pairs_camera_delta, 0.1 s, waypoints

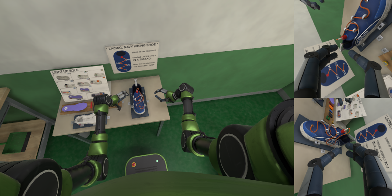R 77 -28 948, -84 -16 52, -9 -90 -42, 13, tips 0 -16 145, 12 14 146, -12 14 147. L -167 -17 925, 60 -32 73, -52 55 66, 26, tips 0 22 146, 12 -21 146, -12 -21 146. Base. Head -8 60. Camera 1003, 0 -50 -87

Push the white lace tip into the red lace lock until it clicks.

R: position x=+21 y=+6 z=-13 rotation rx=-0.3 ry=+0.3 rz=+0.2 grip=-1 thumb thumb_x=+0 thumb_y=+0 thumb_z=+0 index index_x=+0 index_y=+0 index_z=+0 middle middle_x=+0 middle_y=+0 middle_z=+0 | L: position x=-25 y=+19 z=-17 rotation rx=-7.5 ry=+6.5 rz=-9.0 grip=+1 thumb thumb_x=+0 thumb_y=+0 thumb_z=+0 index index_x=+0 index_y=+0 index_z=+0 middle middle_x=+0 middle_y=+0 middle_z=+0 | base forward=+0 left=+0 turn_left=+0.0 | head pan=+0.9 tilt=+0.1
